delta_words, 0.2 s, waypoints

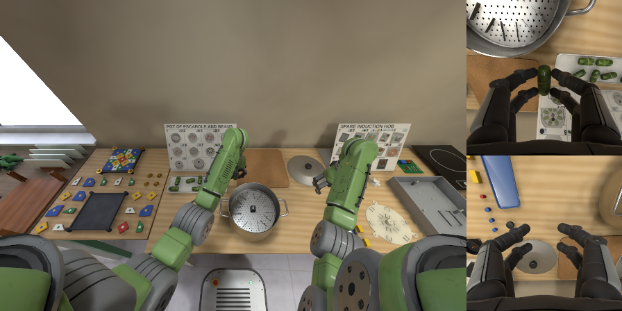R 411 629 343, 0 100 0, -100 0 0, 43, tips 18 -30 146, 18 30 146, -18 30 146, -18 -30 146. L 8 642 432, 0 100 7, -100 0 -5, 20, tips 18 18 146, 18 -18 146, -18 -17 145, -18 18 145. Base. Head 0 49. Camera 831, 0 76 65, 100 0 0

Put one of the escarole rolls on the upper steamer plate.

R right 0 open 1t500500500i500501500m500501500r500500500 L right 40 down 1 near 35 cw 1 close 15t500497499i500504499m500502499r500498500 B500500500 E499500
